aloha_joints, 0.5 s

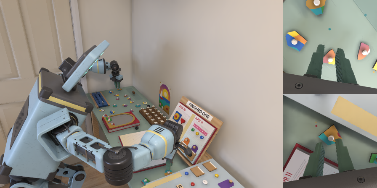R joints 142 71 -109 99 -84 87 -103, 501 -446 53, 0 0 -100, -78 -63 0, 21. L joints 139 64 -106 76 -90 82 -135, 584 530 71, 14 10 -99, 55 -83 0, 21. Torso joints 307. Base. Camera 63 -1037 769, 39 82 -42, 90 -43 1
[2.422, 1.117, -1.857, 1.324, -1.569, 1.439, -2.355, 0.19, 2.476, 1.237, -1.911, 1.720, -1.472, 1.518, -1.792, 0.19, 0.307, 0.000, 0.000, 0.000]

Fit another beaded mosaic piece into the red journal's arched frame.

[2.318, 0.951, -1.854, 0.850, -1.547, 1.370, -2.387, 0.19, 2.474, 1.237, -1.911, 1.719, -1.473, 1.516, -1.793, 0.19, 0.308, 0.000, 0.000, 0.000]
